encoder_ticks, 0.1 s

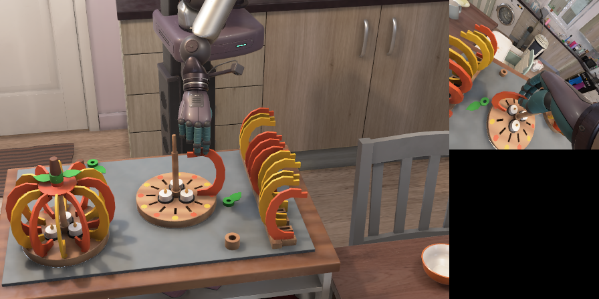R joints -15 45 -47 112 -59 -28 78, 556 -178 177, 10 -3 -99, 93 -34 11, 1, tips 15 41 124, 22 58 124, 3 58 127, -10 40 66, -22 39 59. Torso joints 820. Base. Camera 1829 -633 1076, -77 31 -56, 37 93 1
1877,2564,1515,3324,1373,1731,2932,1,15,41,124,22,58,124,3,58,127,-10,40,66,-22,39,59,820,0,0,2048

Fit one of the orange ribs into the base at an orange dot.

1878,2559,1515,3323,1366,1734,2936,0,15,42,124,22,57,124,3,57,127,-10,40,66,-21,39,59,820,0,0,2048
